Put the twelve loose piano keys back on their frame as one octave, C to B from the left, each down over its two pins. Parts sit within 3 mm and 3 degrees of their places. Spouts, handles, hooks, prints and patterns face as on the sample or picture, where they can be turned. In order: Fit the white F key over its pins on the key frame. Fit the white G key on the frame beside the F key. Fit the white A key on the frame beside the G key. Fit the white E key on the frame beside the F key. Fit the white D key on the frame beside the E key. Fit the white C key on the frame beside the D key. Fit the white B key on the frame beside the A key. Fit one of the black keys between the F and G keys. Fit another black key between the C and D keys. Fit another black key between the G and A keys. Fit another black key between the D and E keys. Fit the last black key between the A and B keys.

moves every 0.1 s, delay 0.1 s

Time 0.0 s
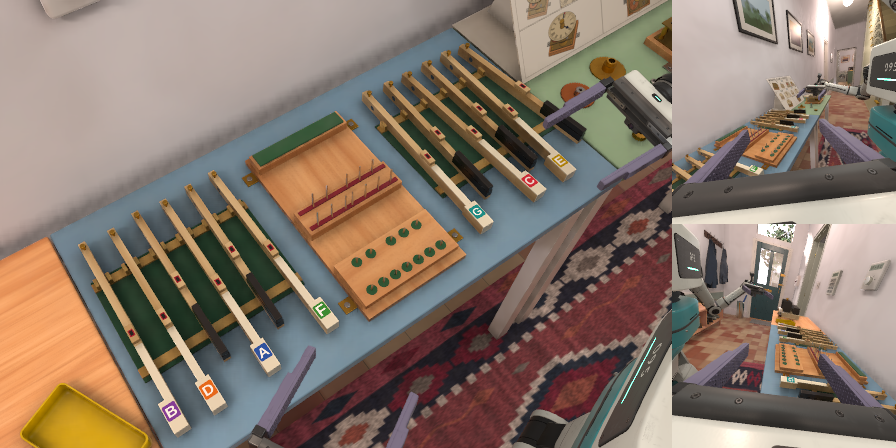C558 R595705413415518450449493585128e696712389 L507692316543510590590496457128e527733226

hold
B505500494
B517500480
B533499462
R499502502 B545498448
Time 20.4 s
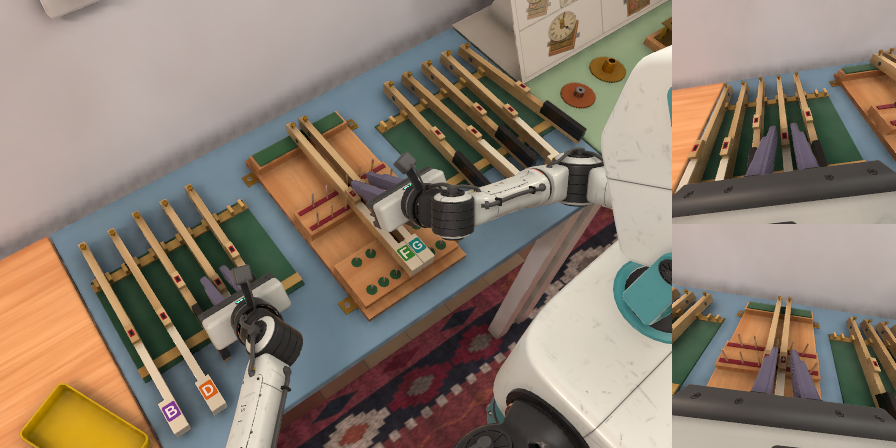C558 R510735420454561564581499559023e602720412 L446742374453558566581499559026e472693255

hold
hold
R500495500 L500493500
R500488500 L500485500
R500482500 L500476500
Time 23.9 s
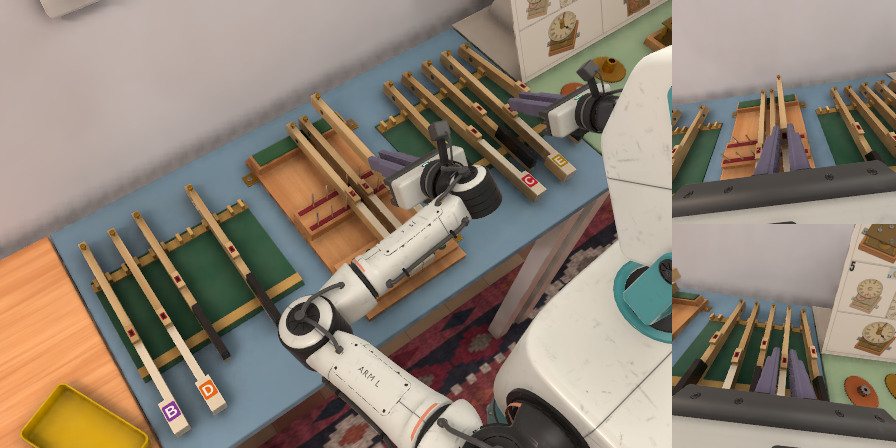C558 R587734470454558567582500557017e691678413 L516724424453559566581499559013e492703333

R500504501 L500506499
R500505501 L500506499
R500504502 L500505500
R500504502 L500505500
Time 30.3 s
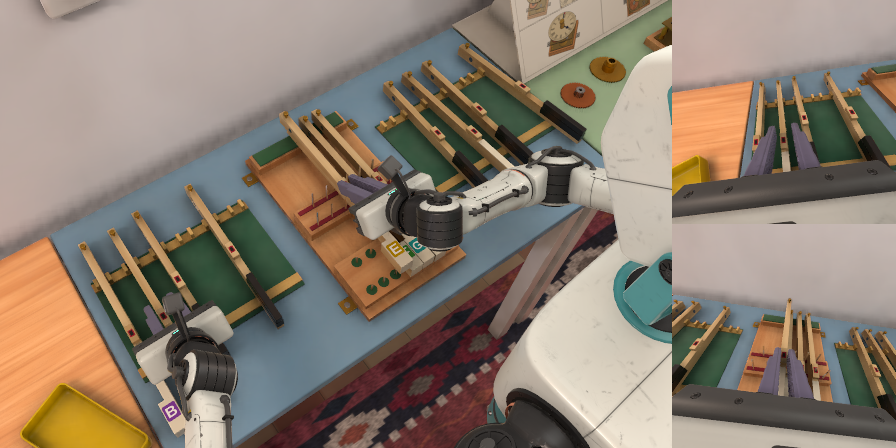C558 R503724411453559566581499558012e589713408 L427735357453562563581500559030e476681242

R500506500 L498505501
R500506501 L498505501
R500505501 L498505501
R501505500 L498505501
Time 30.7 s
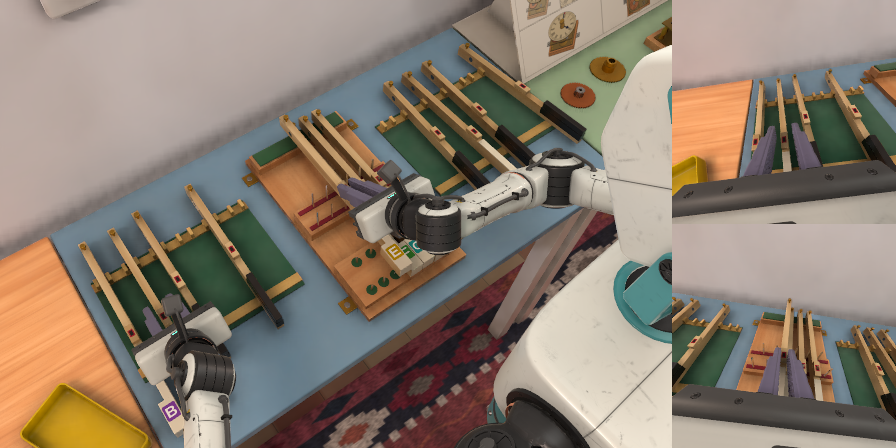C558 R502727411453559566581499558012e590714408 L426738357453562564581500559030e476682243

R500505500 L498505500
R500505500 L498505500
R500506500 L499505501
R500507500 L500506501
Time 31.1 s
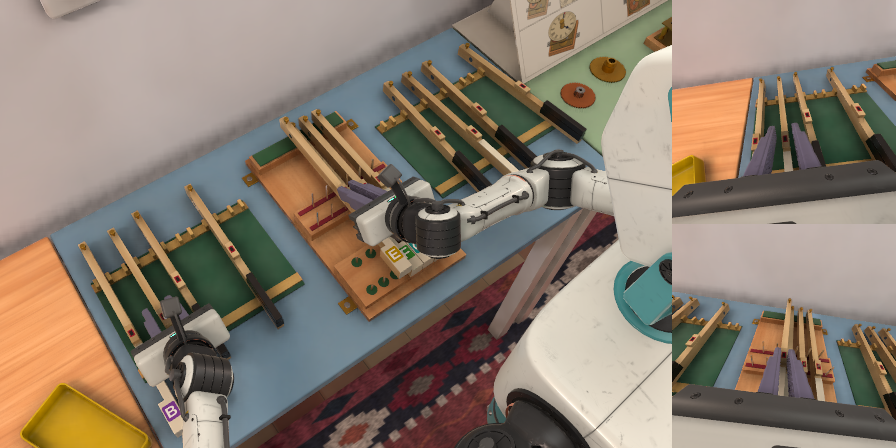C558 R502729411453558567581499558012e591715408 L425740358453562564581500559030e475683244

R500506500 L500506500
R500505500 L500504500
R500506500 L500503500
R500505500
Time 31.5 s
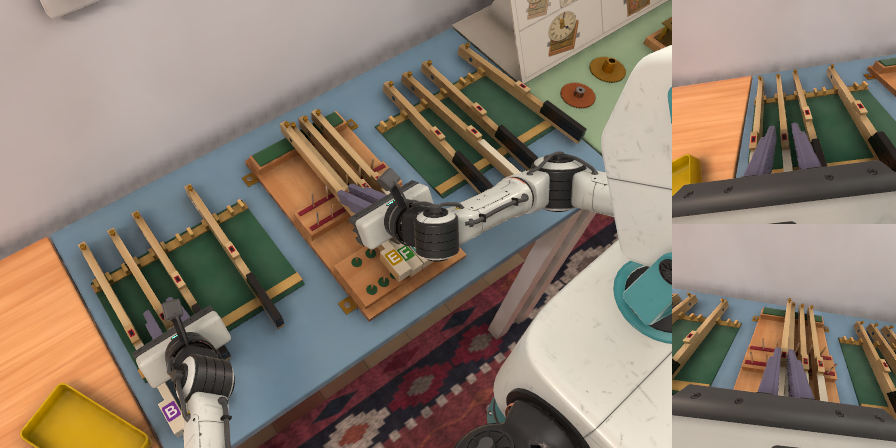C558 R502731411453559566581499558012e592716408 L425742358453562564581500559030e475683244

hold
R500500500
hold
hold
R500500500500500500510 L500500500500500500470
R500500500500500500504
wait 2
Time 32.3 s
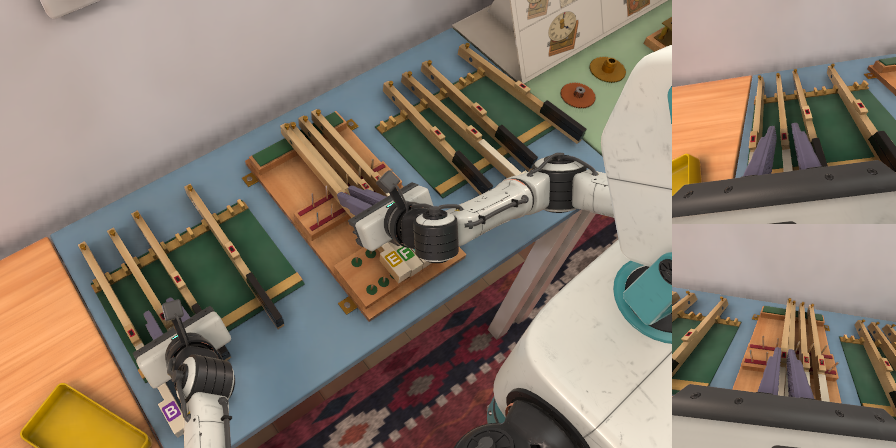C558 R502733411453559566581499558012e592717407 L425742358453562564581500559030e475684244

hold
hold
hold
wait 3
R500496500 L500494500
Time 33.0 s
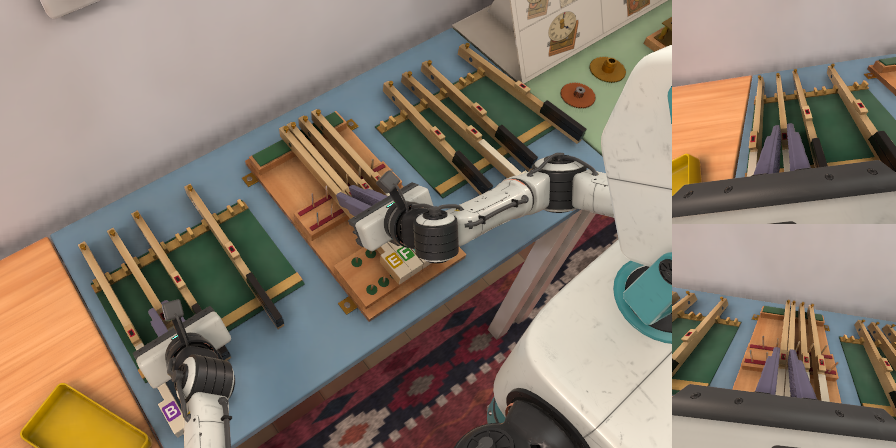C558 R502733411453559566581499558016e592717407 L425742358453562564581500559013e475684244

R500491500 L500486500
R500487500 L501475500
R501486500 L502468501
R504489502 L507466505
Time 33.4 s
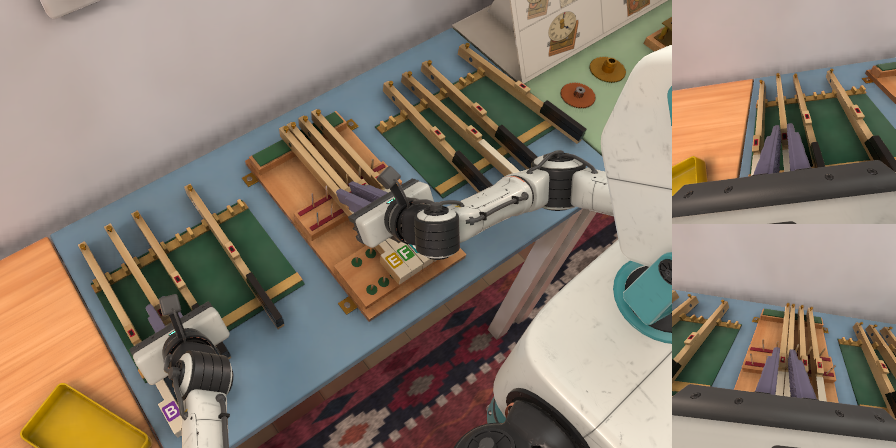C558 R502730411453559566581499558016e591716408 L425738358453562563580500559013e476682243

R508493506 L514468510
R516496512 L523474518
R524499518 L532482524
R532501523500499501500 L539491529
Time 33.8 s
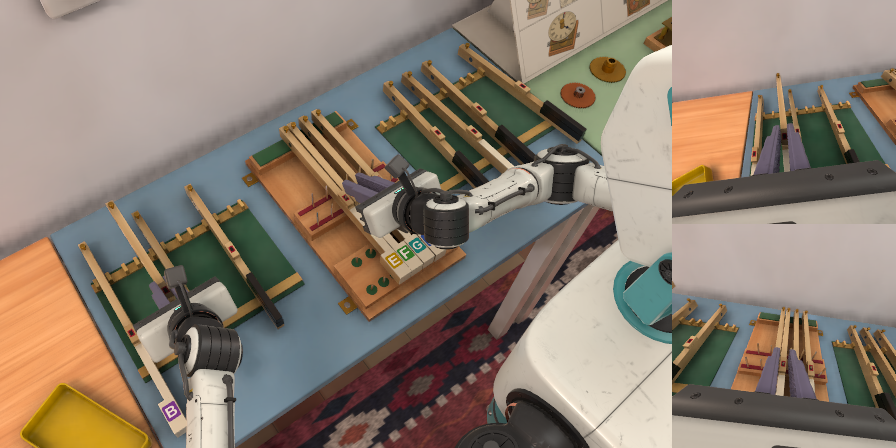C558 R506726414453559566581499558016e594715411 L431723362454562563580500559013e474681245

R539500528501499501500 L543497531
R543500531e549505519 L544499533
R544500531 L545500533e490514543
R544501532501500500500 L545500532e493514546
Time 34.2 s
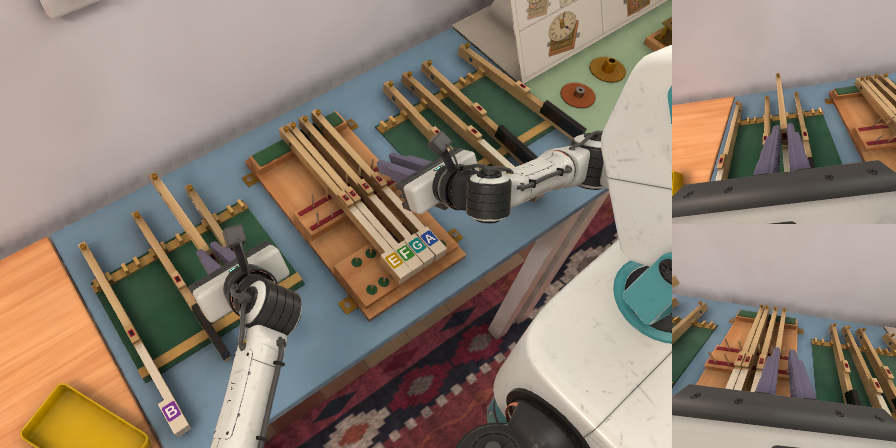C558 R520726424452558566580500559016e612717420 L447720374453562563580500559013e470688259

R544500533501499500500 L545500532500501500500
R545500532 L545500532
R545500532501500501500 L544500532
R543501531 L544500532
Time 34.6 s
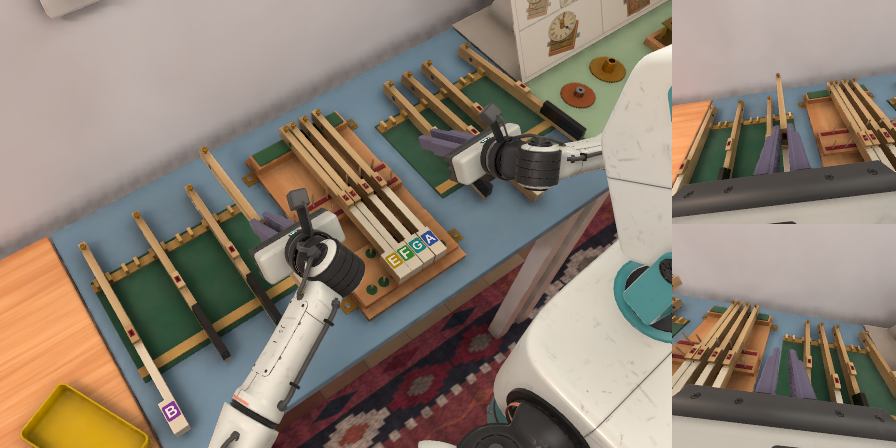C558 R542726440451557566580500560016e639714426 L469720390454562564581500559013e468694282

R540503529 L543501531
R534507525500499500500 L538502527
R527512520 L531505522
R519515513501500500500 L521506516
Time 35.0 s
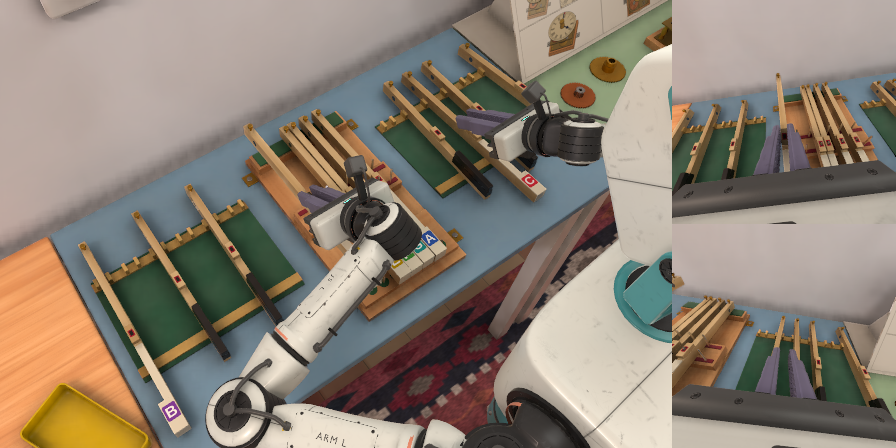C558 R560727453449556566579500561016e666704424 L488721404453562563581500559013e473698305

R511515508 L513505510501501500500
R505513504 L506504504
R501509501 L502504501
R500505500
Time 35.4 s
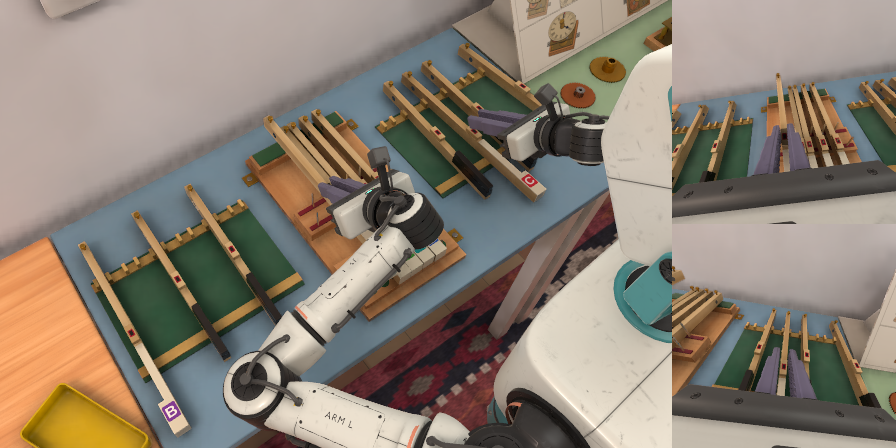C558 R565733457449555566579500561016e674700421 L494723409454561564581500558013e476700312

R500502500
hold
hold
R500500500500500500513 L500501500
L500503499
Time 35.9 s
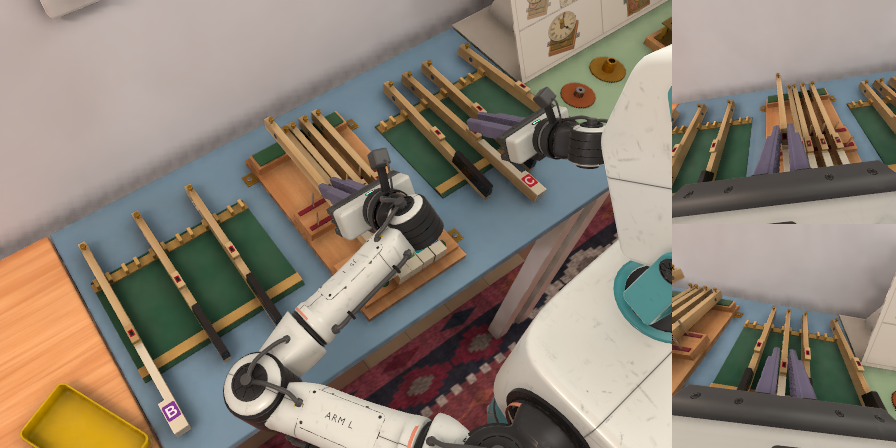C558 R565735457449555566579500561016e674701421 L494724409454561564581500558013e476700312

R500502501 L500504499
R500504502 L500505500
R500505502 L500505500
R500504501 L500505500
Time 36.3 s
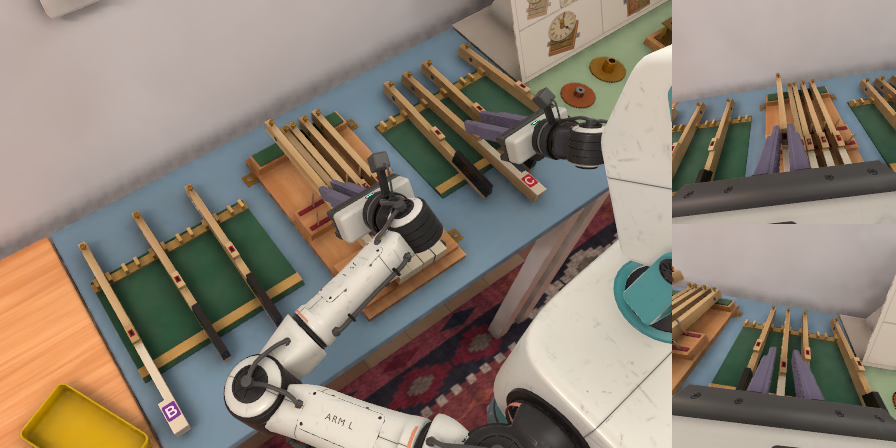C558 R565736458449555566579499561029e674701421 L494726409454561564581500558013e476701311

R499504501 L500505500
R499504502 L500506500
R500504502 L499506500
R500504502 L499506500
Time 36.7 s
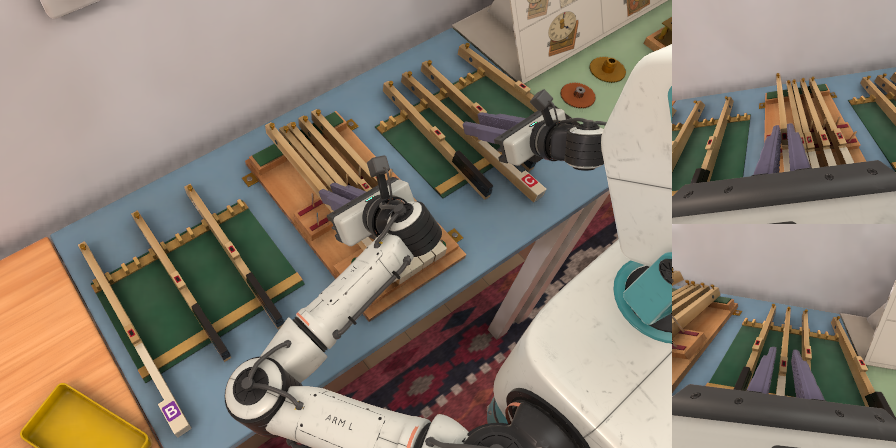C558 R565738458449555566579500561029e674701420 L494728409454561564581500558013e476702311

R500505502 L500505500
R500505502 L500505500
R500504501 L500505500
R500504500 L500505500
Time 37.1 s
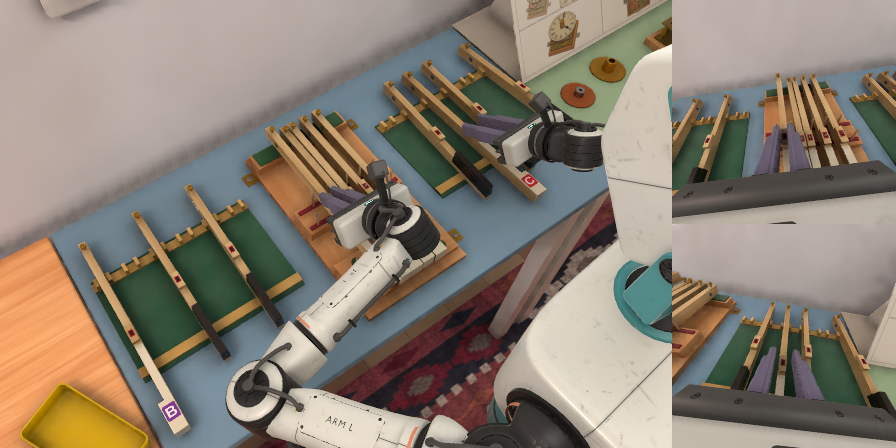C558 R565740459449555566579500561029e674702420 L494731409454561564581500558013e477703310

R500505500 L500505500
R500505500 L500506500
R500504500 L500506500
L500506500
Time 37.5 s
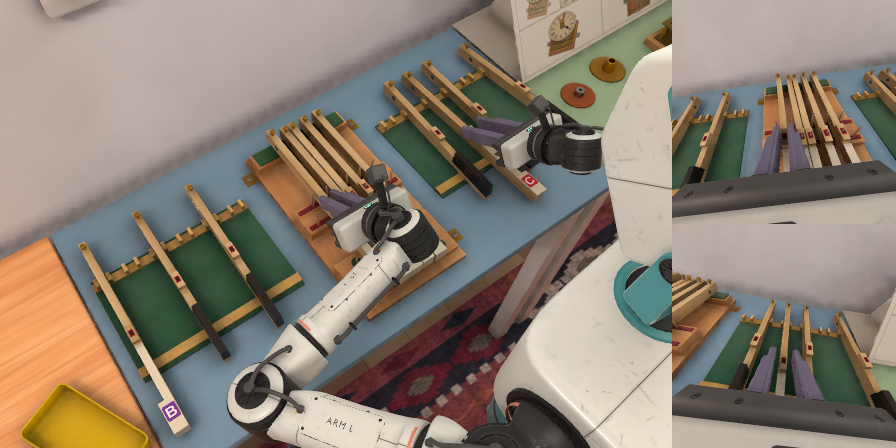C558 R565742459449555566579500561029e674703420 L494733409454561564581500558013e477704309

R500501500 L501505500
R500501500 L501503500
L500501500
hold
